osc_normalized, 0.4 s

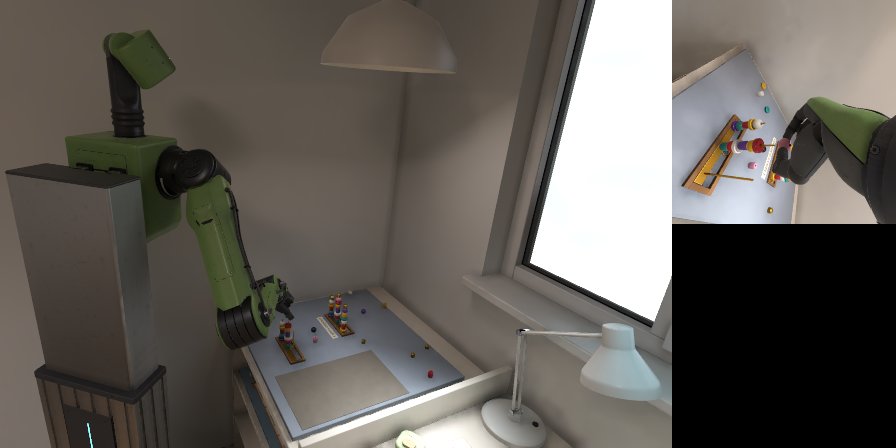R 333 -298 912, 38 -45 -81, 80 60 4, 5, tips 18 32 106, 18 60 109, 6 44 67, -10 41 59. Base. Camera -731 -674 1624, 92 22 -33, 25 -97 7

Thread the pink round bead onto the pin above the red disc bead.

[0.000, 0.000, -0.131, 0.002, 0.001, -0.019, 1.00, -0.007, -0.007, -0.002, 0.000, 0.000, 0.000, 0.000, 0.000, 0.000, 0.000, 0.000, 0.000, 0.000, 0.000, 0.000]
